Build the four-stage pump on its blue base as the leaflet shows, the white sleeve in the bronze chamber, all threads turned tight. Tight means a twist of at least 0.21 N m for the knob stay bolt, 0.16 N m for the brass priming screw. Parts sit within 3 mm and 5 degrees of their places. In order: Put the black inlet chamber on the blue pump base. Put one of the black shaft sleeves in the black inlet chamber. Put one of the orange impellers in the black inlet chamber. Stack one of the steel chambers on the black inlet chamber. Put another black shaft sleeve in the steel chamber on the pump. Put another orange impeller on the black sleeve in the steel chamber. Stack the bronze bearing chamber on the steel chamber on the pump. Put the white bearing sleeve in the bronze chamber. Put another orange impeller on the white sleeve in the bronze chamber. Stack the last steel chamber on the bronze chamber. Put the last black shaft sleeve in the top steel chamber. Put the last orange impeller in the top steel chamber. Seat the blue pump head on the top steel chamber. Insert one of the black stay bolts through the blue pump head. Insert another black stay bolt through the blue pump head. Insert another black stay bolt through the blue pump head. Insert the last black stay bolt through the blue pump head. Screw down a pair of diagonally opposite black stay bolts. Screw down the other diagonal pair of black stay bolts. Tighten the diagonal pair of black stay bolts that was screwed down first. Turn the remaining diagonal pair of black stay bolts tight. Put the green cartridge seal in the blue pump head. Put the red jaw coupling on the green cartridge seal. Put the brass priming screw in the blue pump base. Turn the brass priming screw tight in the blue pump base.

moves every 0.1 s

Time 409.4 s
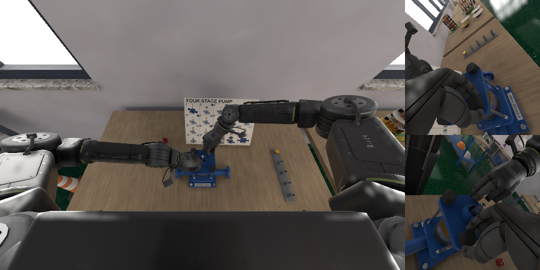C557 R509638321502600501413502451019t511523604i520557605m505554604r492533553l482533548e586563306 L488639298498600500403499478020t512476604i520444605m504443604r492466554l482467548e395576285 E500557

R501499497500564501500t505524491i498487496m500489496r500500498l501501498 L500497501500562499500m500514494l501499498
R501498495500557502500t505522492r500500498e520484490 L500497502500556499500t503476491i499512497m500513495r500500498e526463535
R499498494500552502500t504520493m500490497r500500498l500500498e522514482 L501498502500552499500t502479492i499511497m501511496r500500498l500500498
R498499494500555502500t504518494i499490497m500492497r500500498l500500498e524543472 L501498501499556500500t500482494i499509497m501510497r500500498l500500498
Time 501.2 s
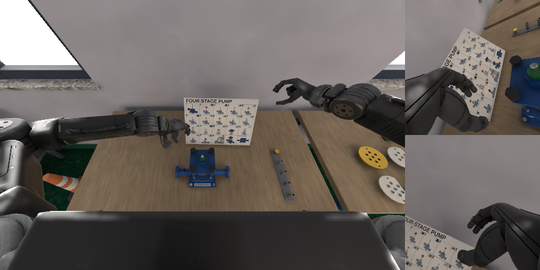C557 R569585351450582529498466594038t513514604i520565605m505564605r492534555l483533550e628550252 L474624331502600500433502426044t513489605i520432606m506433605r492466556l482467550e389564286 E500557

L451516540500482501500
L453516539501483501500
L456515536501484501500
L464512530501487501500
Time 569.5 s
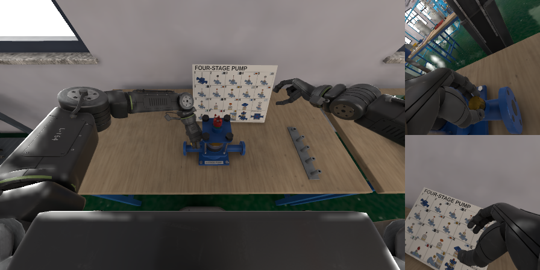C557 R569585351450581529499466594038t513514604i520565605m505564605r492534555l483533550e628549251 L488636328500600499451501587020t513477604i521445606m506444605r492464547l482465543e425562310 E500557

L499499499501477500500t500498500i500501500m500501500
L499499499501457500500t500500499i500499500m500499500e466496489
L499499499500441500500t500501500i500499500
L498499499500436499500t500501500i500498500m500498500e458484484
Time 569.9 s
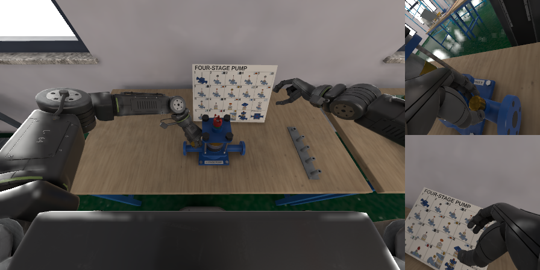C557 R568584351450581529499466594038t513514604i520565605m505564605r492534555l483533550e628549252 L488636328499600500416499555023t512478604i521443606m506442605r492464547l482465543e416561307 E500557

L498499499500436499500t500502500i500498500m500498500
L499499499500439499500t500504500i500496500m500496500e484461496
L500499498500451498500i499497499
L500498498500464498500t500502500m500498500
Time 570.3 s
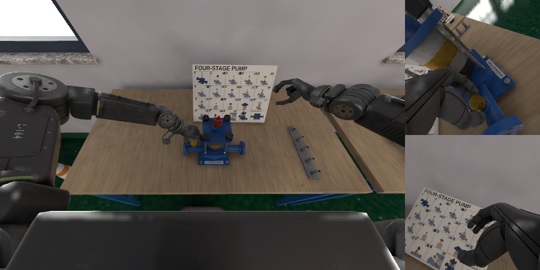C557 R569585351450581529498466594038t513514604i520565605m505564605r492534555l483533550e628549252 L488636329499600500400499492030t512482604i520439605m506438605r492464547l482465543e410550305 E500557

L499498496499476498500i500498500r500501503l500501503e518463508
L499499496499481499500t500501500i500499500l500501502e505487502
L500499496499482499500r500501506l501502505e484518493
L499499497500481499500r500501504l500500503e473535486
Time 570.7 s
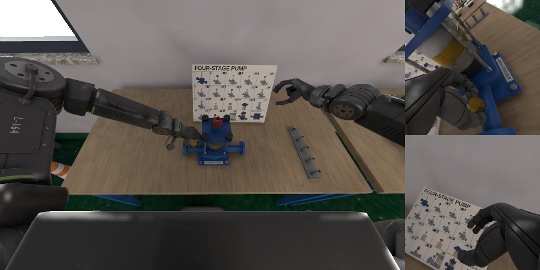C557 R568585351450581529499466594038t513514604i520565605m505564605r492534555l483533550e628549252 L488636327500600499405500470031t512482604i520438605m506438605r492466551l482467546e411543306 E500557

L498499500501480500500
L498500499501470500500r500500502l500500501
L500500500501456500500r500500502l500500501e482556480
L499499501501457500500e488553481
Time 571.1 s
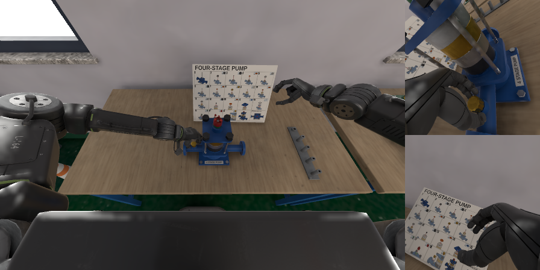C557 R569585351450581529498466594038t513514604i520565605m505564605r492534555l483533550e628549252 L488636327500600499422499438032t512482604i520438605m506438605r492466554l482466548e403558300 E500557

L499498502502470499500r500500502l500500501e493543483
Lr500500501l501501502e493536483
L499500499501494500500t500498500i500502500m500503500e496534483
L499501499500480500500t500496500i500504500m500506500
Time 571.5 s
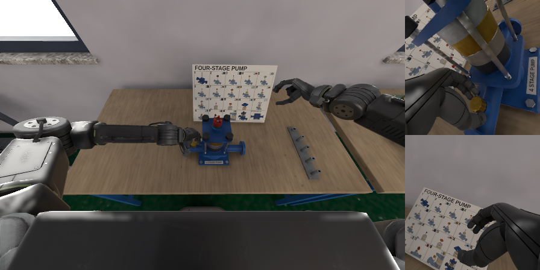C557 R569585351450581529499466594038t513514604i520565605m505564605r492534555l483533550e628549252 L488636328500600500436500423030t512482604i520439605m506440605r492466555l482467550e401572295 E500557

L499500498500465500500i500504500
L499500498500482500500t500496500i500504500m500505499
L499500499501516500500t500497500i500504500m500501499
L499500499500547500500t500499500i500502500e487468506
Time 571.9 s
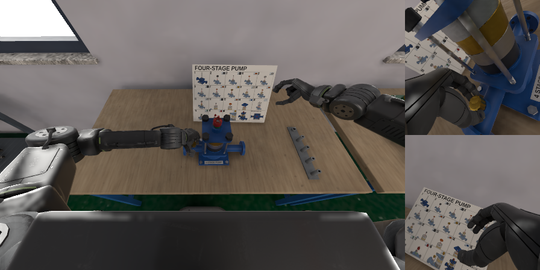C557 R568585351450581529499466594038t513514604i520565605m505564605r492534555l483533550e628549252 L488636328500600500443500418022t512478604i520443605m506443605r492466555l482467550e402579292 E500557

L499500498500561500500t501492498i499504499m499506498r500500499l500500499
L498498499500561499500t502480493i498509497m499512496r500500497l500500498
L498498500500557498500t503472488i498515495m499517494e509456521
L498497501500553499500t503475490m500516494l501500498
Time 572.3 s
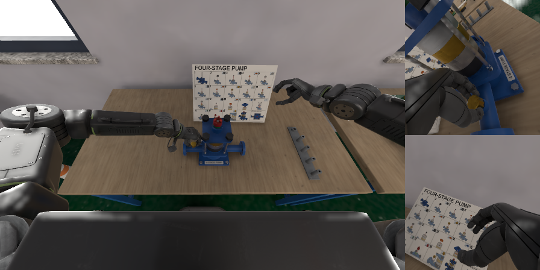C557 R568585351450581529499466594038t513514604i520565605m505564605r492534555l483533550e628549251 L487637327499600499404499473018t513474603i520444605m505443605r492466553l482467548e401564297 E500557

L499497501500554499500m500517493r500500498l501500498
L499497501500558499500t502478491i498513496m500516493r500500498
L500497500499563498500t501480492i497511496m499515494r500500498l500500498
L500497499499566498500t500483494i498510497m500513495r500500498l500500498e540514518
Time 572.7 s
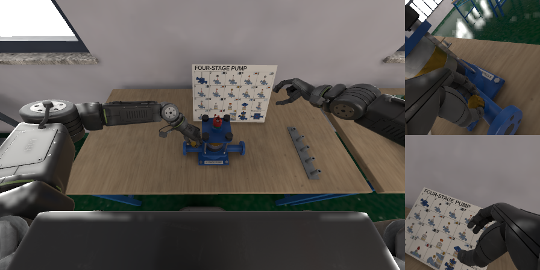C557 R568585351450581529499466594038t513514604i520565605m505564605r492534555l483533550e628549252 L487637328499600500407499538018t514474604i520444605m504444605r492466551l483467546e407565302 E500557

L500497499499567498500t500486495i498509498m500511496r500500498e549505522
L500497499499557499500t500490497i499506498m501508497e549493523
L500497499499520499500t500497499i500502499m500502499r500500501l500500501
L499498499500479500500t501500500i500499500m499499500e488489498
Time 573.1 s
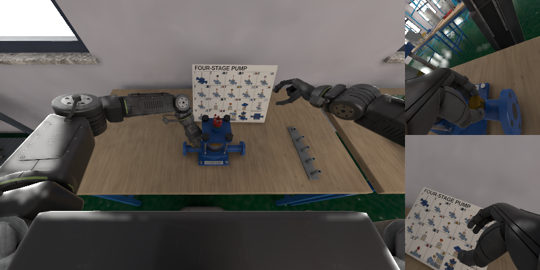C557 R568585351450581529499466594038t513514604i520565605m505564605r492534555l483533550e627549251 L487636328500600499437501578020t514476604i521444605m505444605r492467550l482467546e420565308 E500557

L498498498500449500500t500500499i500498500m499498500
L498498498500438500500t500500499i500497500m499498500e459484484
L499499498500437499500t500501500i500497500m500498500
L500499500500440499500t500503500i500496500m500496500
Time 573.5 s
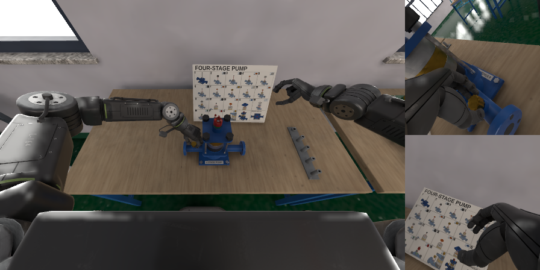C557 R569585351450581529499466594038t513514604i520565605m505564605r492534555l483533550e628549252 L488637328499600500402499522024t513477603i521440605m504440606r492466551l482467546e410560304 E500557

L500499499500447499500
L500498497500455498500i500499500m500498500e495473500
L501497495500461498500t500503501r500500502l500500501e488503492
L501498495500462498500t500503501m501501500l500500502e480534482
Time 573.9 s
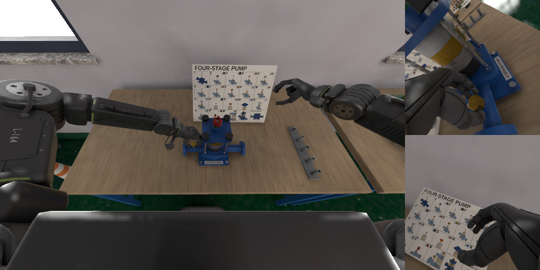C557 R568585351449581529499466594038t513514604i520565605m505564605r492534555l483533550e628549252 L487636327499600499404499471030t513481604i521438605m504438606r492467552l482467547e405552303 E500557

L501499498500454499500l500500502e480552477
L499499501501444499500t500498500i499502500m501503499r499500503l500500503
L499498503502436499500t500496500i499504500m500506500
L499498502503439499500r500500502e513544492
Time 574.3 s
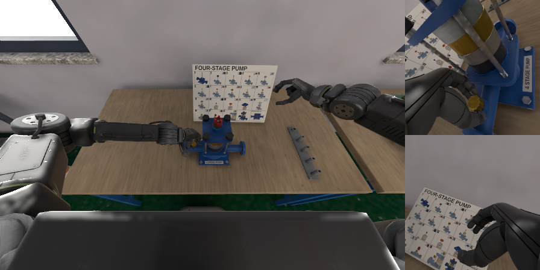C557 R569585351450581529498466594038t513514604i520565605m505564605r492534555l483533550e628549252 L488636328500600498439499421026t513480604i520441605m505441605r491467555l482467550e402570296 E500557

L499498501502474499500t499496500i500504500m500502500
L499499500501516500500t499497500i500504500m500498499
L498500499500549501500t500498500i500501500m500503499e490466506
L498500499500561500500t501487496i499505498m500509497r500499499l500500499
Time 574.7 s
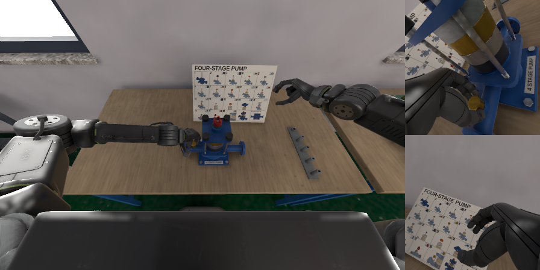C557 R568585351450581529499466594038t513514604i520565605m505564605r492534555l483533550e628549252 L488637328499600499428499430022t513477604i520443605m505442605r492467555l482467550e401571296 E500557

L498499499500557499500t503476490i498511496m500515495r500500497l501500498e508444521
L499498500500549498500t503473489i498514496m500516494
L498497501501542499500t503476490r500500498l501500498e520462519
L499497502501541500500t503476490m499516494r500500498l501500498
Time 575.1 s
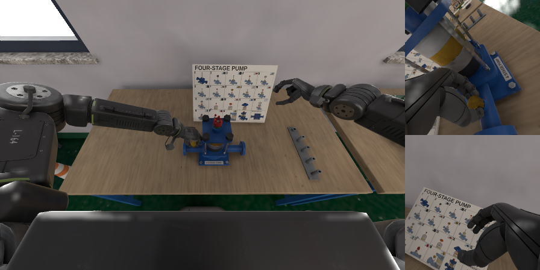C557 R568585351450581529499466594038t513514604i520565605m505564605r492534555l483533550e628549251 L487637327499600499402499481018t514474604i520444605m506443605r492466552l483467548e405554302 E500557

L499498501501546500500t502477490i499512496m499515494r500500498
L499498500499553499500t500480493i499511497m499513495r500500498l500500498
L499498500499560498500t498483494i499509497m500511496r500500498l500500498e525529509
L500498500499564498500t498485495i499508498m501510497r500500498
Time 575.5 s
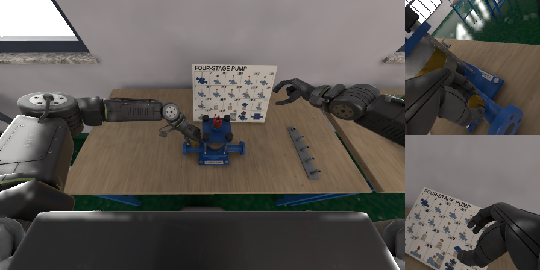C557 R569585351450581529499466594038t513514604i520565605m505564605r492534555l483533550e628549252 L488637328499600500408499540018t515474604i520443605m504444605r492466550l483467545e409561304 E500557

L500498499499566499500t497488496i499507498m501509497r500500498l500500498
L500497499499561499500t497489497e548503518
L500497499499542500500t497490497i499506499m500508497r499499499l500499499
Li499505499
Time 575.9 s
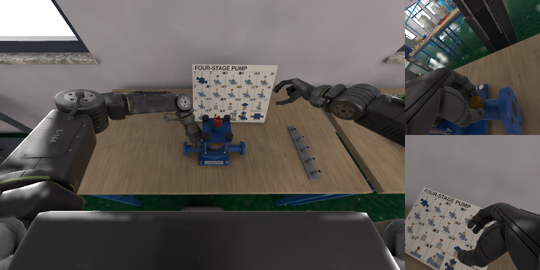C557 R568585351450581529499466594038t513514604i520565605m505564605r492534555l483533550e628549251 L488636328501600499448501586019t514476604i520444605m505444605r492466548l482467544e423563309 E500557

Li499504499
Lr500499499l500499499
Lt498490497m500507497
Lt498491497i499504499m500506498
L499498499500485500500t499496499i500502500m500503499
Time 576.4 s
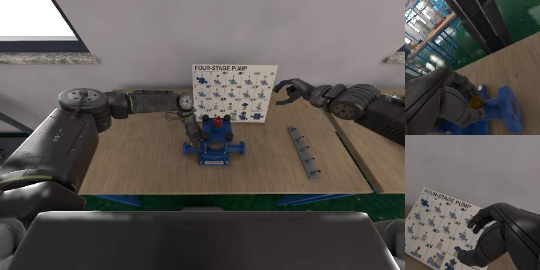C557 R568585351450581529499466594038t513514604i520565605m505564605r492534555l483533550e628549251 L488636328500600499451501587020t514476604i520444605m505444605r492465547l482465543e425563310 E500557

L499498498500464500500t500501500i500499500m500499500r500501501l500501501e470497490
L498499499500446500500
L498499499500437500500t500501500i500498500m500498500e457488484
L498499498500436499500t501502500i500498500m500498500
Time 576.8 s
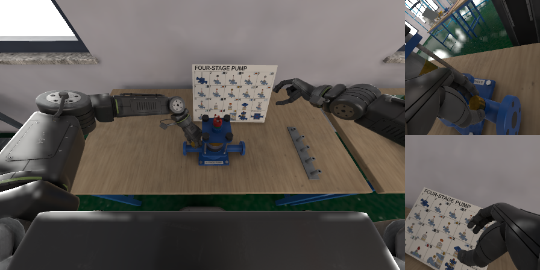C557 R568585351450581529499466594038t513514604i520565605m505564605r492534555l483533550e628549251 L488636328499600500416499553023t513478604i520442605m505442606r492466548l482466544e414561306 E500557

L499499499501438499500t500504500i500496500m500496500e474468491
L499499498501444499500t500505500i500495500r500500502l500500502
L499498498500454498500i500497500r500499504l500500503e506454506
L501498495499464498500i500499500r500500504
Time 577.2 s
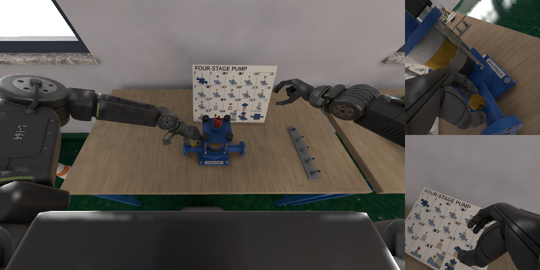C557 R569585351450581529498466594038t513514604i520565605m505564605r492534555l483533550e628549252 L487637329498600501401499490032t513482604i520437605m505438606r492466550l482466545e410549305 E500557

L501498495499470498500i500501500l501502503
L501499496499471499500r500500502l501501503e474541482
L499499499501461499500r500500502e472559475
L497499501501449500500t499499500i500502500m500503499r500500503l500499502
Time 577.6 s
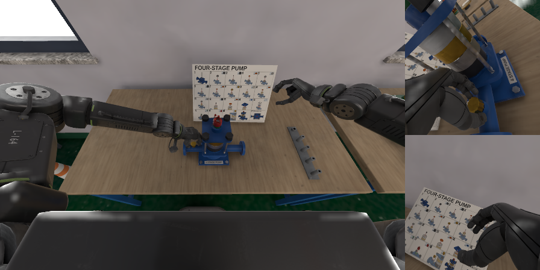C557 R568584351450581529498466594038t513514604i520565605m505564605r492534555l483533550e628549252 L488636327500600498410499456032t513483604i520438605m505438606r492466553l482468549e404556301 E500557

L498499502502438500500t499495500i500505500m500506499
L499498502502436500500i500505500e513549492
L500498501502466499500t500496500i500505500m500499500
L500499500502508499500t500496500i500501500m500498500
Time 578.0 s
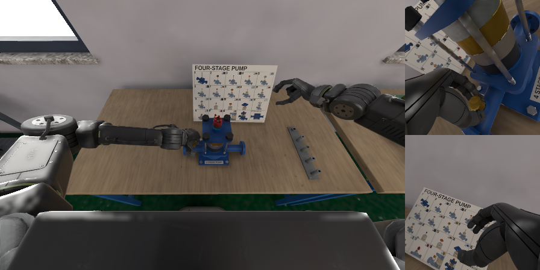C557 R568585351450581529499466594038t513514604i520565605m505564605r492534555l483533550e628549252 L488636328500600499454499411024t512478604i520443606m505442605r492466556l482467550e404573297 E500557

L498501499501544500500t501494499i499503499m500503499r500500499e490469504
L498501499500560500500t502483495i499508497m500510497r500500498l500500498
L498499500500557499500t503474489i498515495m499515494
L499498500500547498500t502475489i498515495m499515494r500500497l501500498
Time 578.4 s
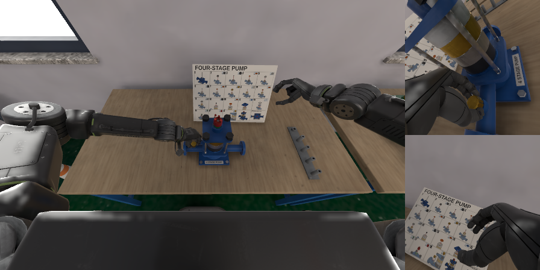C557 R569584351450581529498466594038t513514604i520565605m505564605r492534555l483533550e628549252 L488637327499600499414499448018t513474604i520444605m505442605r492466554l482467549e403561299 E500557

L498497501500538499500i498515495m499516494l501500498e527447523
L498497503501533500500t502477491i498513496m500514495r500500498e518476513
L499497503501537500500t501479491i498512496r500500498l500500498
L499497502501547500500t500481493i498511497m501512496r500500498l500500498
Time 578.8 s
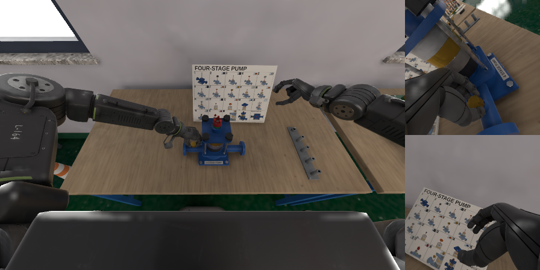C557 R568585351450581529499466594038t513514604i520565605m505564605r492534555l483533550e627549252 L487637328499600500401499488017t516474604i520445605m504444605r492466552l483467547e407551304 E500557

L499498501499557499500t496484494i498509497m501509497r500500498
L499498500499563498500t496486495i499508498m500508497r500500498l500500498
L500498500498566498500t495489496i499508498m500508497r500500498e539521515
L500498500499567498500t495490497m500507497l500499498e550509520
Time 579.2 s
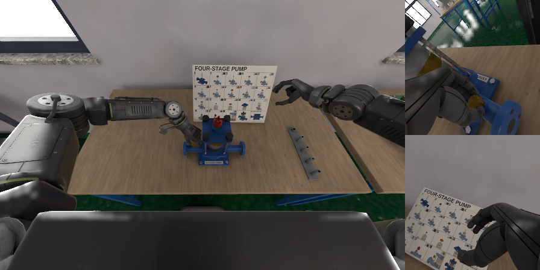C557 R569585351450581529499466594038t513514604i520565605m505564605r492534555l483533550e628549252 L488637328499600500415499553018t515474604i520444605m505443605r492466549l482467545e414563306 E500557

L500497500499544499500t498495499i499504499m500504499l500499500
L500497500500503500500t502499500i500499500m500501500r500500501l500500501
L500498499500465501500t502500500i500498500m500499500
L499498499500443501500t501500500i500498500m500498500e462489486
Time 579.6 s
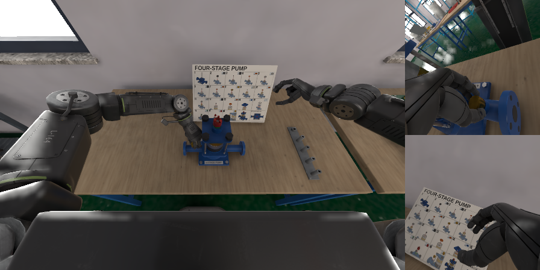C557 R568585351450581529499466594038t513514604i520565605m505564605r492534555l483533550e628549251 L488637328500600500428500570022t515477604i521443605m505442605r492466549l482466545e418562308 E500557

L498499498500437500500t500501500i499498500m500497500
L498499498500437499500t500502500i499497500m500497500e473470491
L500499498501442499500t499505500i499496500m500496500r500500502l500500501
L500498499500453498500i500496500m500498500r500501502e508452507
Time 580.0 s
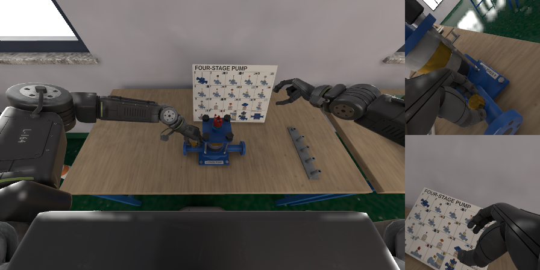C557 R569584351450581529499466594038t513514604i520565605m505564605r492534555l483533550e628549252 L488637329498600500400498506027t515479604i520440605m505439605r492466550l482467545e409553305 E500557

L500497497500464498500t498504500i500498500r500500502l500500501e507466505
L500498495499471498500i500501500r500500502l500500501
L500499496499473498500i500501500m500501500r500500502l500500501
L499499498500468499500l500500501
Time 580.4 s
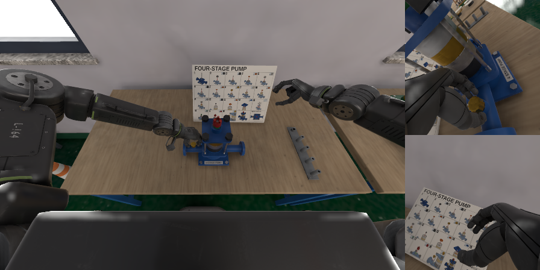C557 R568585351450581529499466594038t513514604i520565605m505564605r492534555l483533550e628549252 L488637327500600499405499468032t513482604i520438605m505438605r492467553l482467547e407550304 E500557

L499499500501456500500r500500502l500500501e478556478
L499499501501444500500t500496500i500505500m500505500r499499502l501501503
L499499502502435500500m500505500e504554488
L499498502502448499500t500496500i500505500m500506500
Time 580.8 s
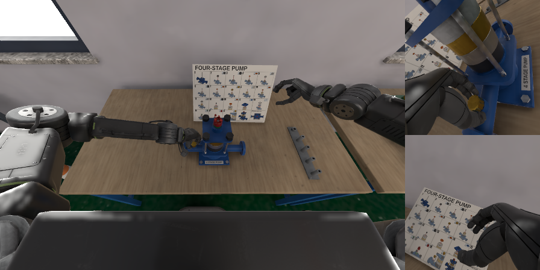C557 R569585351450581529499466594038t513514604i520565605m505564605r492534555l483533550e628549252 L488636327500600498436498423026t513480604i520441605m505441606r491466555l482467549e403567298 E500557

L499498501502487499500t500496500i500501500m500499500l500500501
L499499500501527500500t500498500i500502500m500502499e493482501
L498500498500554501500t501488497i499506498m500507497r500500499l500499499
L498500499500559500500t502478492i498512496m499512495r500500497l500500498e503446516
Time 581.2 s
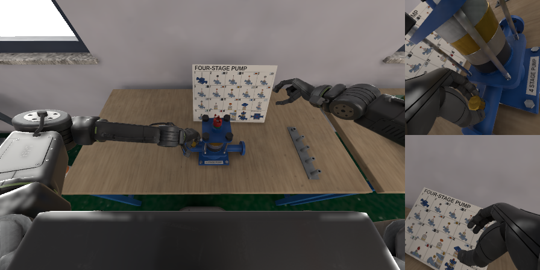C557 R568585351450581529499466594038t513514604i520565605m505564605r492534555l483533550e628549252 L488637328499600499431499427021t513477604i520443606m505443605r491466555l482467550e402566298 E500557

L499499500500549498500t502476490i498514495m499514494l501500498
L499498500500536498500t502479492l501500498
L499498499500527499500t502478491i499514496r500500498l501499498
Re500500503 L498498501501524500500t502479492m501513496r500500498e529460517
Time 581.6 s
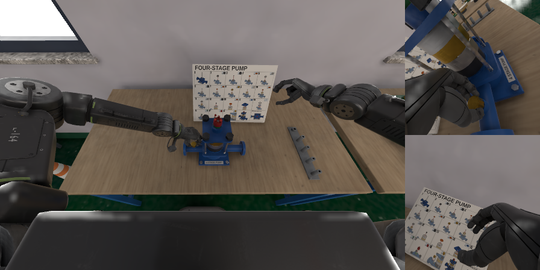C557 R569585351450581529499466594038t513514604i520565605m505564605r492534555l483533550e628549251 L488637327500600499405500469018t513475604i520445605m504444604r491466552l483467547e407550304 E500557

L499498501501523500500t501484495i499509498m501510497r500500498l500500498
L499498502501531501500t501487496i498508498m501509497r500500498l500500498
L499498500500545500500t499489496i498507498m500507497r500500498
L498498500499557499500t498488496i498506498m500506498r500499498l500500498
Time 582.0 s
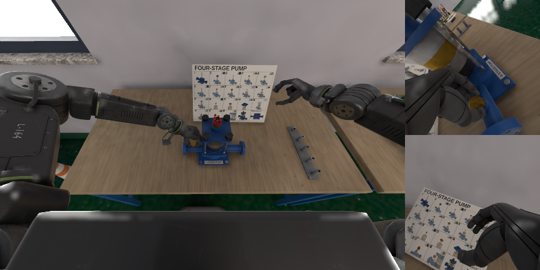C557 R568584351450581529499466594038t513514604i520565605m505564605r492534555l483533550e628549252 L488637329498600500400498503019t515476604i520445605m505444605r492466550l482466545e409552305 E500557

L499498499499564498500t497489497r500499498l500499498e522537506
L499498499499566498500e538522514
L500498499499567499500t498489497i499509498m500508497r500499498e549509518
L500498499499554499500t498487496
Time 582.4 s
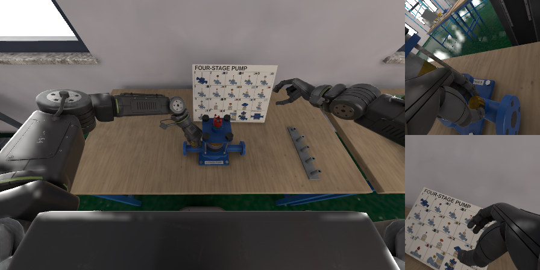C557 R569585351450581529499466594038t513514604i520565605m505564605r492534555l483533550e628549252 L488637328500600500428500570019t514476604i520444605m505444605r492465548l482466543e418562308 E500557

L500498499499533500500m500509497r500499499l500499500
L499498499m500508497
hold
Lt498489496i498506498m500506497r500499500
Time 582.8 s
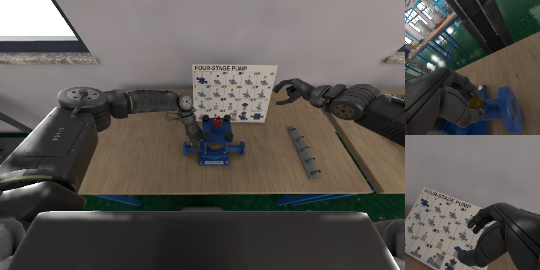C557 R568585351450581529498466594038t513514604i520565605m505564605r492534555l483533550e628549251 L488637328500600499451501587019t514476604i521445605m505444605r492464547l482465543e425562310 E500557

Lt498492498i498505499m500505498
Lt497494498i499503499m500504498
hold
L499498499500487500500t499497499i500502499m500502499
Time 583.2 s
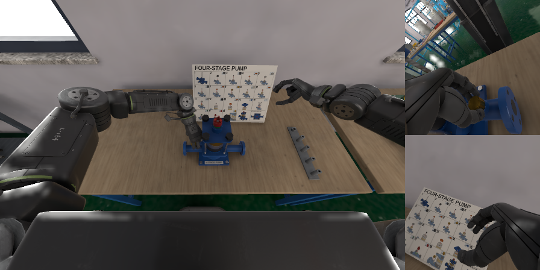C557 R569585351450581529499466594038t513514604i520565605m505564605r492534555l483533550e628549251 L488637328500600499450501587020t513477604i520444605m505444605r492464547l482465543e425562310 E500557

L499499499501467500500t501500500i500501500m500501500e475496493
L499499499501448500500t501501500i500499500m500499500
L498499499500438500500t501501500i500498500m500498500e456486484
L498499498500435499500t501502500i500498500m500498500
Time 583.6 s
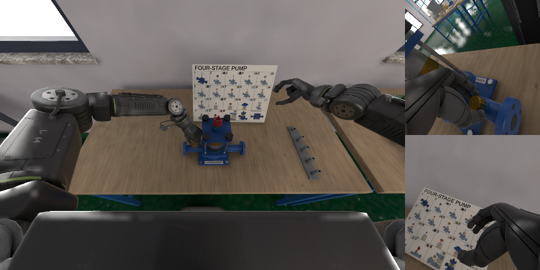C557 R568585351450581529499466594038t513514604i520565605m505564605r492534555l483533550e628549252 L488637328499600500412499547023t514478604i521442605m505442605r492464547l482465543e415560307 E500557

L498499499500436499500t500503500i499497500m500497500e476467492
L500499498500444498500t500504500i499496500m500496500
L501498498500459498500m500497500
L501498497500473498500m500499500e535446514
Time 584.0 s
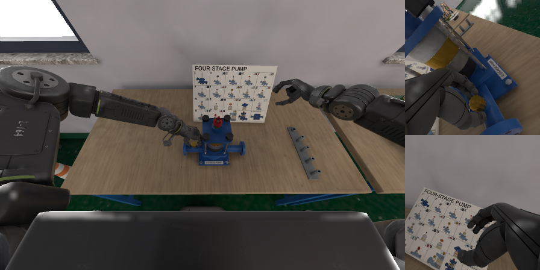C557 R569585351450581529498466594038t513514604i520565605m505564605r492534555l483533550e628549252 L488637328500600500401500488031t514482604i520438605m505438605r492464547l482465543e411548306 E500557

L502499491497484498500r500500501l500500502e521469509
L500499494498486499500t499501500r500503503l500502504e486513494
Re501500501 L498499498500485500500r500502506l501502505e463541484
L495499503502482501500r500501504l500501503
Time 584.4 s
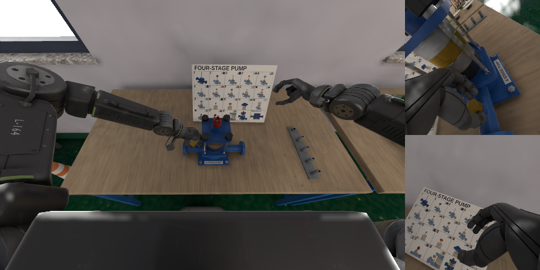C557 R568585351450581529499466594038t513514604i520565605m505564605r492534555l483533550e628549252 L488636327500600498404500472032t513483604i520438605m505439605r492466551l482467547e410545306 E500557

L495499504502482500500r500500502l500500502
L498499502501483500500r500500502l500500501
L500500500501473500500l500500501
L500500499501458501500i500501500m500501500r500500503l501501502
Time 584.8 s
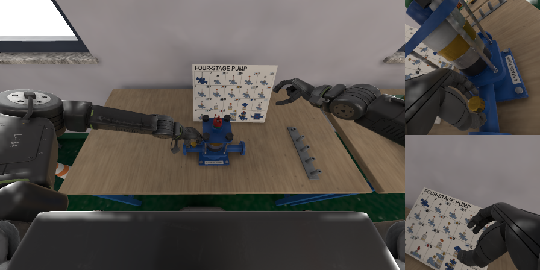C557 R568585351450581529499466594038t513514604i520565605m505564605r492534555l483533550e628549252 L488637327500600499414499449032t513483604i520438605m505439605r492466554l482466549e403557301 E500557

L499500500501443500500t500496500i500505500m500505500
L498498501502436500500
L499498500502463499500t500496500i500505500m500505500
L500499499502505499500t500497501i500504500m500504500e498498499
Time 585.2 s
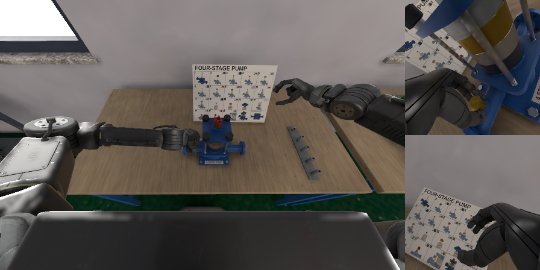C557 R569585351450581529499466594038t513514604i520565605m505564605r492534555l483533550e628549252 L488636328500600500454500411023t513479604i520443606m505443606r492466555l482467550e404573296 E500557

L500500499501541500500t500497501i500501500m500501500
L498501498500560500500t500499500i500502500m500502500
L498499498499558499500t501488496i499507498m500507497r500500499l500500499e506443519
L499498499500548498500t502479492i498513496m500512495r500500497l500500498
